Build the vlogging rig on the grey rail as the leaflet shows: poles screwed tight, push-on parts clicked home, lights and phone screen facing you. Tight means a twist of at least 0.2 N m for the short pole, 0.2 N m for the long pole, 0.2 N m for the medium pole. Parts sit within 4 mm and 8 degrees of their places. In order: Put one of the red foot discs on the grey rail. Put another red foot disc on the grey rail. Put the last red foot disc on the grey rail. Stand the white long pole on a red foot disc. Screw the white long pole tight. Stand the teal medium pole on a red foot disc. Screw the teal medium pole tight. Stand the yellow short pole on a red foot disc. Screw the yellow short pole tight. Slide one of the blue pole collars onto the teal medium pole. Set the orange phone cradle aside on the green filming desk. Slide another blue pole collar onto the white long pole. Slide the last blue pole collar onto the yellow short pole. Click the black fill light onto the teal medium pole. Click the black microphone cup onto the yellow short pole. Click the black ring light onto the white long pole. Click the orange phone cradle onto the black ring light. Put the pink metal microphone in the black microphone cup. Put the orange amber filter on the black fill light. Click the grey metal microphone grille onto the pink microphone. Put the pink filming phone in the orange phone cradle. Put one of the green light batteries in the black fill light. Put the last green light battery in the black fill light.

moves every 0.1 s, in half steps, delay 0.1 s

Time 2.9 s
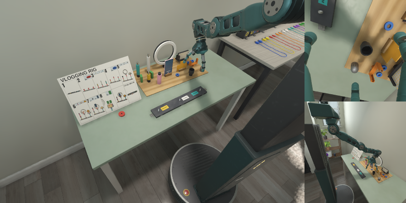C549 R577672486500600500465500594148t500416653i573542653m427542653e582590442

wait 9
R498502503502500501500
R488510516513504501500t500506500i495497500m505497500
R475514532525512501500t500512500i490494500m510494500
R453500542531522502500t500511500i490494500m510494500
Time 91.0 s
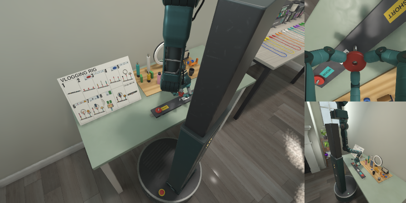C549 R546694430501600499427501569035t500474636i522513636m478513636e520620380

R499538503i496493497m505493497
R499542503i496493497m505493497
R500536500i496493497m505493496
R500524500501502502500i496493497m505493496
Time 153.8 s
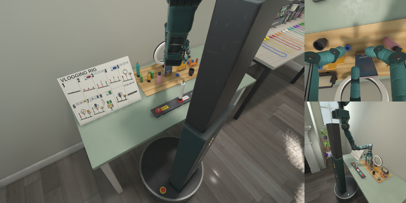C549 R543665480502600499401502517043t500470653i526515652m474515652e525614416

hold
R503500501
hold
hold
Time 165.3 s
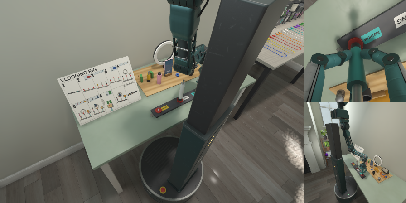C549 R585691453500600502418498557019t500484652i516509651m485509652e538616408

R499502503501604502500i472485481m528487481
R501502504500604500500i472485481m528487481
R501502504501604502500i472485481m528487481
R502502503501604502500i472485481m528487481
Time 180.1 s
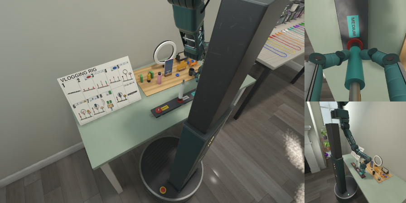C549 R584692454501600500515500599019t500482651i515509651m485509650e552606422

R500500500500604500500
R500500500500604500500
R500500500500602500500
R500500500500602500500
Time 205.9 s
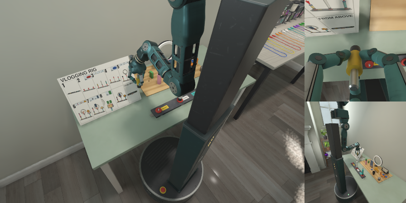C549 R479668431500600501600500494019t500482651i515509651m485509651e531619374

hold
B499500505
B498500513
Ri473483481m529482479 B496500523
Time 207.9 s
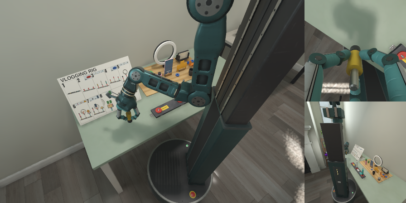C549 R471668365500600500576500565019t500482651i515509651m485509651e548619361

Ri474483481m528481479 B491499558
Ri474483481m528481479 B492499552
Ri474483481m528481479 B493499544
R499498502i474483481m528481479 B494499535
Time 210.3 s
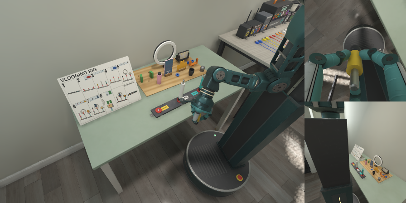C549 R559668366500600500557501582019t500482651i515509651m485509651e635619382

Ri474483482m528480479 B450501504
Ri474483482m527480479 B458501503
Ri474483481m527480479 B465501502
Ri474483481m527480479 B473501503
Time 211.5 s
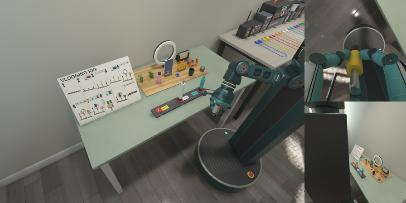C549 R579668378499600500562501579019t500482651i515509651m485509651e655619388

Ri474482481m527480479 B556497426
Rt500524485i474482481m527480479 B558496424
Ri474482481m527480479 B557496424
Ri474482482m527480479 B553496430
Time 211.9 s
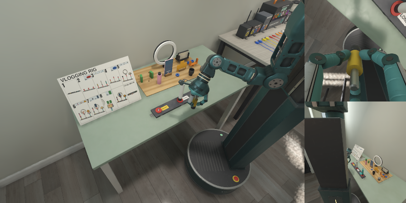C549 R550668396500600500579500562019t500482651i515509651m485509651e624619388

R502498502t500524486i474482482m527480479 B547497439
Ri474482481m527480479 B539497450
Ri474482481m527480479 B529498462
Ri474482481m527480479 B518498478
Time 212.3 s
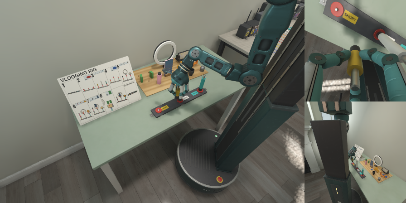C549 R534669412500600500587500548019t500482651i515509651m485509651e609619391

R504498498i474482481m527480479
R504498496i474482481m527480479
Ri474482481m527480479
Ri474482481m527480479
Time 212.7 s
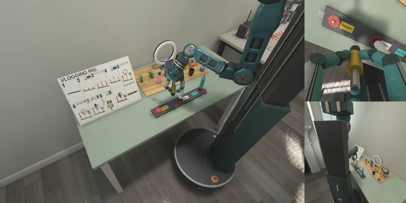C549 R530669416500600500589500545019t500482651i515509651m485509651e604619393

Ri474482481m527480479
Ri474482481m527480479
Ri474482481m527480479
R502498500i474482481m527480479
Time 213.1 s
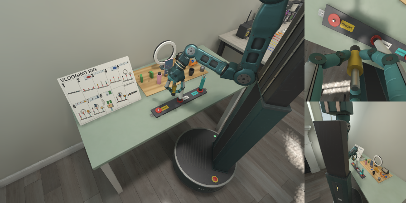C549 R531668416500600500589500545019t500482651i515509651m485509651e605619392

Ri474482481m527480479
Ri474482481m527480479
R496502498500498500500i474482481m527480479 B500500500
R482512495500494500500i474482481m527480479
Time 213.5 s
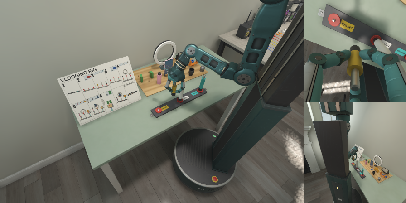C549 R531668416500600500589500545019t500482651i515509651m485509651e604619392

R465524488500490500500i474482481m527480479
R451536483498486500500i474482481m527480479
R440544478498484502500i474482481m527480479
R436550476498482502500i474482481m527480479
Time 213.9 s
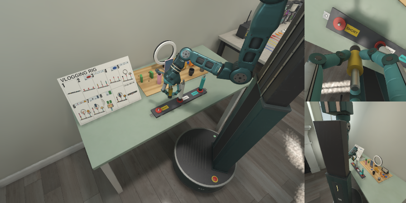C549 R524673413500600499586500551019t500482651i515509651m485509651e600620396

R442550478498482502500i474482481m527480479
R455548483498486502500i474482481m527480479
R471542490500492502500i474482481m527480479
R486536495i474482481m527480479
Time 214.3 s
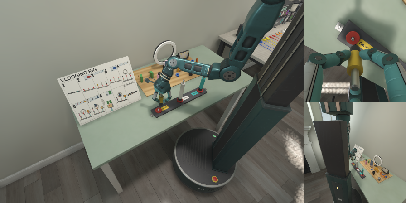C549 R512684409499600498579502562019t500482651i515509651m485509651e589620400

R498528498i474482481m527480479
R502514500i475483482m526480480
Rt500518490i482486488m520483486
Rt500517491i483487489m518484487
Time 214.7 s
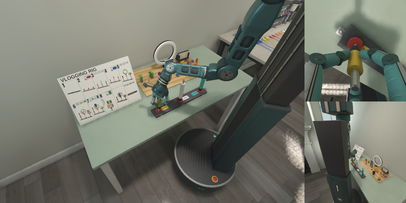C549 R510691408499600499578502563019t500482651i515509651m485509651e586620401

Ri483487489m518484487
R500502500i483487489m518484487
R498508500502500498500i483487489m519484487
R496514500504500498500i483487489m519484487
R498514500i483487489m519484487
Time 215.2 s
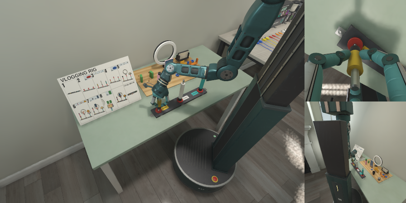C549 R510691408499600499578501563019t500482651i515509651m484509651e586620401

R500514500i483487489m518484487
R500514500i483487489m518484487
R500512500i483487489m518484487
R500506500i483487489m518484487
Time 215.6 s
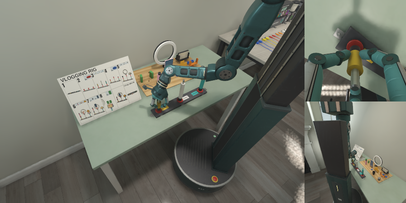C549 R510695408500600500578500563019t500482651i515509651m484509651e585619401

Rt500518491i482486489m519483487
Rt500521489i479485486m522482484
Rt500523487i476483483m525480481
R500502500500510498500t500524486i475483482m526480480
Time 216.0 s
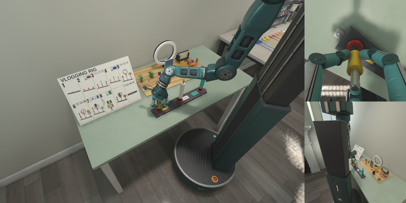C549 R510695408499600500578500563019t500482651i515509651m484509651e585619401

R500502500500542498500t500523487i476483483m525480481
R500504500500570500500t500516492i484488490m518486489
R502504502502580500500t500504498i496497498m504496498
R502504500502574500500t500499500i501500500m499500500
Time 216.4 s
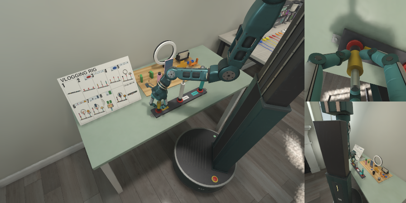C549 R510695408500600500595500531019t500482651i515509651m484509651e587620400

R500504500500546500500t500499500i501501500
Rt500498500i501501500m499501500
Rt500498500i501501500m498501500
Rt500494500i506503500m495503500
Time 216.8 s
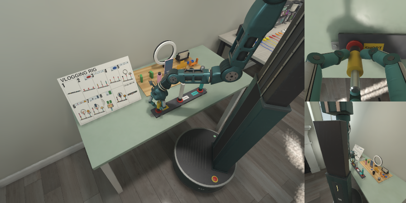C549 R510696408501600500600499504024t500479651i517510652m482510652e590620399

Rt500494501i506504501m493504500
Rm495503501
hold
R500498500
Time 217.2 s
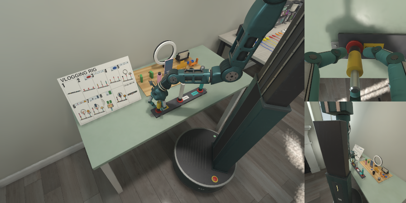C549 R510696408501600500600499504037t500473652i523513652m476514652e590620399

R500496502498490502500i501501500
R500498502498462500500
R500500500500436500500
R498498500500418500500
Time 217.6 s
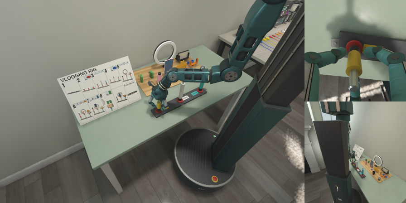C549 R510695408501600500597500523039t500473652i524514652m476514653e589620399

R500500502500402500500
R498500502500392500500
R498500500498390500500
R498500500498390500500
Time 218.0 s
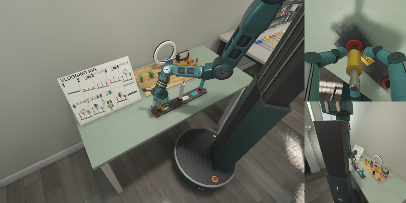C549 R510695408500600500556500583039t500473652i524514652m476514653e581619402

R498500502500392500500
R498500502500390500500
R500498500500390498500
R500498498500392498500
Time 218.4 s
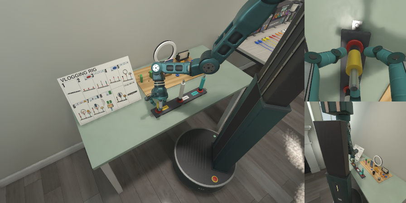C549 R510695408500600500476500597039t500473652i524514652m476514653e566615407

R500500498500392500500
R500500500500390500500
R500500500500390500500
R500498498500390500500
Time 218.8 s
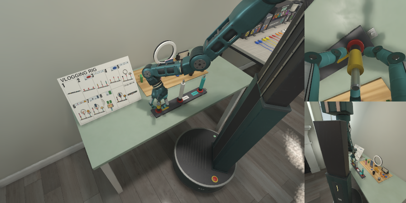C549 R510695408500600500412500548039t500473652i524514652m476514653e554610406

R500500498502392500500
R498500498502392500500
R500500500500392500500
R502500500500390500500
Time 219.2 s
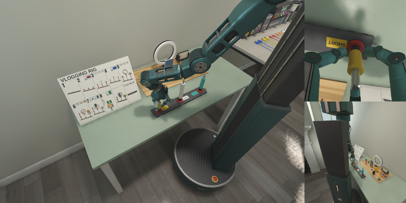C549 R509695408499600500409499458039t500473652i524514652m476514653e554610399

R502500500502390500500
R500500500502392500500
R502500500500392500500
R502500500500390500500
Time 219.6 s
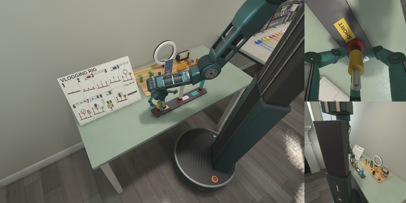C549 R510695408500600500470500405039t500473652i524514652m476514653e566615396

R502500500500392500500
R502500500500392500500t500504500i496498500m505497500
R502500500500392502500t500510500i491495500m510494500
R502500500500396502500t500502500i498499499m503498499
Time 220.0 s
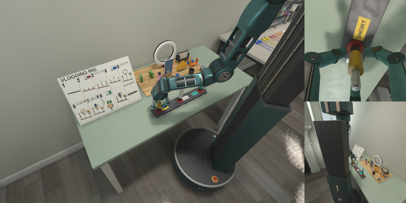C549 R510695408500600500541500409035t500475652i522513652m478513653e578618397

R502502500500404500500t500508497i488493495m512493494
R500502500500414500500t500503500i497498500m501499499
R498500502500446502500t500503501m498501501
R500500502498484502500t500504498i495497497m507496497
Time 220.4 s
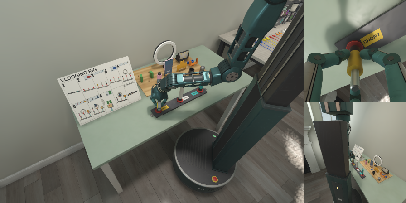C549 R510695408500600500589500454023t500480652i517510652m482510652e588620398

R502502500498530500500t500511494i485491490m518490490
R502502500500568500500t500513492i482490488m521488487
R500500500500588500500i484491490m520489488
R500498500500600500500t500514493i482490489m522488487
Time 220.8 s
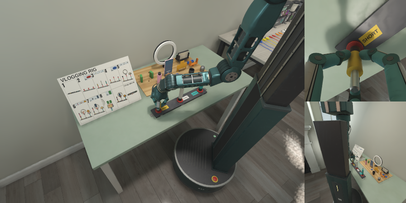C549 R510696408500600500572500430020t500482651i515509650m483510651e587620398

R498498500500608500500t500516492i479488487m524486485
R498498500500610500500t500518490i476487484m527485482
R498498500500610498500i476487484
R498498502500610498500i476487484
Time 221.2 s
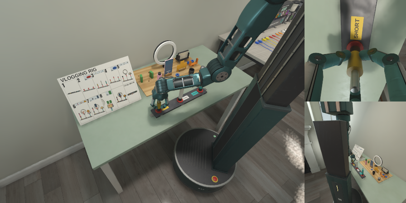C549 R510696408499600500499500400019t500482651i515508650m484509651e575618396

R498498502500610500500i476487484
R498498502500610500500
R498498502500610498500
R498498502498610498500
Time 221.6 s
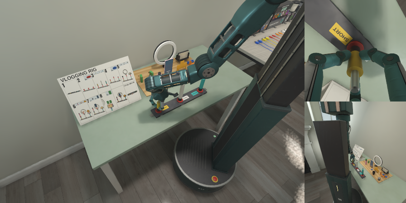C549 R510696408499600501425500433019t500482650i515509650m484509651e560613397

R498498504498610500500i476488484
R498498504498610500500i476488484
R500498504498610500500i476488484
R500498504498610500500i476488484
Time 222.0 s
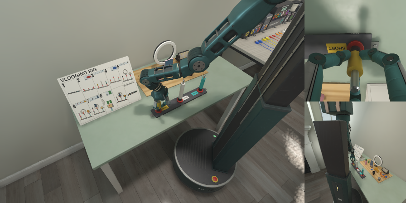C549 R510696408500600501400500510019t500482650i515509650m484509651e551608402

R500498504500610500500i476488484
R500498504500612502500i476488484
R500498504498612502500i476488484
R502498504498612502500i476488484
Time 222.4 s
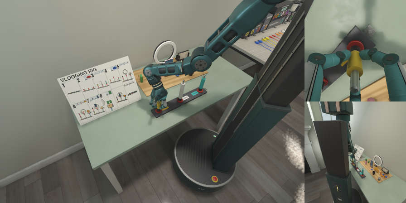C549 R510696408501600501440500580019t500482650i515509650m484509651e556610407

R502498504500612502500i476488484
R502498504500612502500i476488484
R502498504498610502500i476488484
R502498502500610504500i476488484
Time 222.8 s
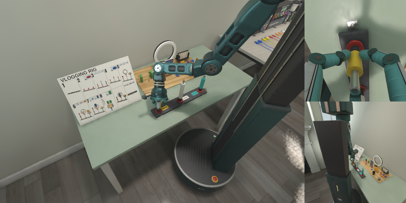C549 R509696408502600500518499598019t500482651i515508650m484509651e570616406

R502498502500612504500i476488484
R502498502500612502500i476488484
R502498502500606502500t500510495i486493492m515491491
R502498502502592502500t500501500i499499500m502499500
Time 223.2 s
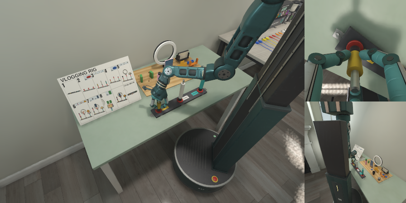C549 R510696408502600499585499553019t500482651i515508650m484509651e583619401

R502498500502582502500t500499500i501500500m499500500
R502498500500560504500t500499500i501501500m499501500
R500500500t500499499i501501499m499501499
Rt500499500i502501500m498501500
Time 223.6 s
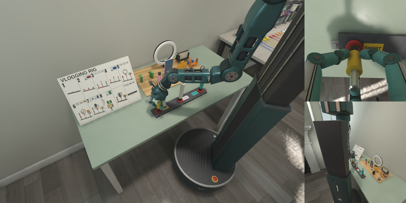C549 R510696408501600499600500505024t500479651i516509651m482510651e590620399

Rt500497499i503502500m497502500
hold
Rt500497500i503502500m497502500
R500500500500480500500t500497501i504502501m497502501
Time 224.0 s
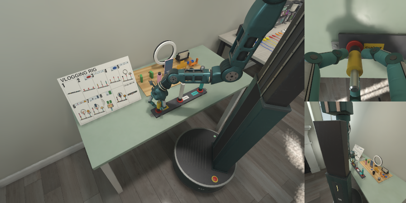C549 R510696408500600499600500505030t500476650i519511651m480512651e590620399

R502500502500450500500t500497502
R500498502500428500500i503502501m498501501
R498498500500412500500i502501501
R496500500500398500500t500499500
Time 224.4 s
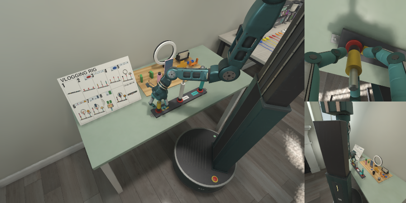C549 R510696408501600500590500544037t500473652i523513652m477513652e588620400

R496500500500392500500
R498500502500390500500
R500500502498390500500
R500498500498390500500
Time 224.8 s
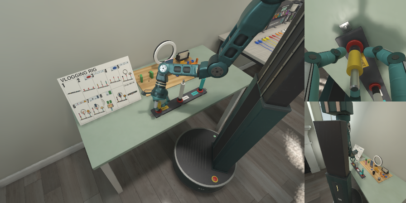C549 R510696408500600500530500596038t500472652i524514652m477513652e576618404

R500498500500390500500
R500500500502392498500
R498500500500392498500
R498500500500392498500
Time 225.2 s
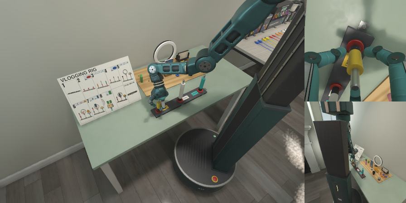C549 R510696408500600500449500586038t500472652i524514652m477513652e561613407

R500498500500390500500
R500498498500390500500
R500500498500392500500
R500500498500392500500
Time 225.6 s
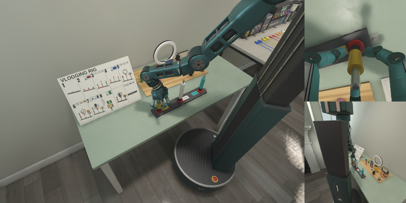C549 R510696408500600500402500521038t500472652i524514652m477513652e552608405

R500500498502392500500
R500500500502390500500
R502500500500390500500
R500498500500390500500
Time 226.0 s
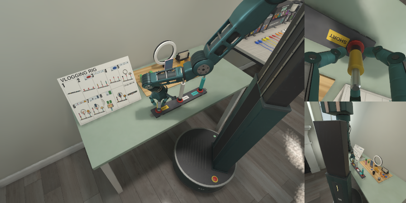C549 R509696408500600500419500442038t500472652i524514652m477513652e554610399

R502498500502392500500
R502500500502392500500
R502500500500392500500
R502500500500390500500t500501500i499499500m501499500
